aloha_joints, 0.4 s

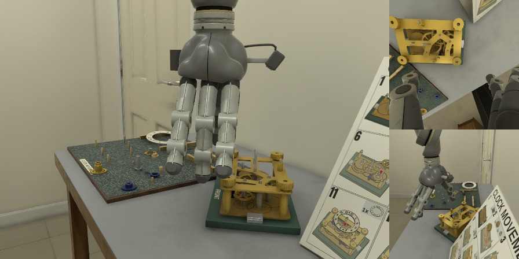R joints -51 54 -66 120 48 64 58, 521 -10 123, 0 0 -100, -61 -79 0, 152, tips 0 -91 176, 30 125 157, 0 88 179, -30 125 157. Torso joints 876. Base. Camera 267 -438 267, 45 86 -22, 89 -46 1
[-0.893, 0.950, -1.146, 2.088, 0.840, 1.117, 1.010, 1.00, 0.000, -0.091, 0.176, 0.030, 0.125, 0.157, 0.000, 0.088, 0.179, -0.030, 0.125, 0.157, 0.876, 0.000, 0.000, 0.000]

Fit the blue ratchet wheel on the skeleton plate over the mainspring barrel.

[-0.975, 0.914, -1.116, 2.146, 0.863, 1.050, 0.935, 0.79, 0.000, -0.074, 0.176, 0.030, 0.125, 0.157, 0.000, 0.068, 0.178, -0.030, 0.125, 0.157, 0.876, 0.000, 0.000, 0.000]
